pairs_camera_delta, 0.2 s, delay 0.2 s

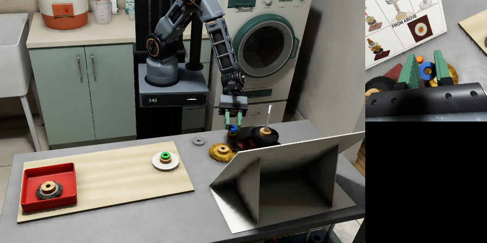R 172 11 1205, -7 86 -50, -100 -7 2, 29. Camera 814, 4 -82 -57

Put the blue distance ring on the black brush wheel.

position x=+64 y=-76 z=-37 rotation rx=+0.4 ry=-6.5 rz=-4.4 grip=-29
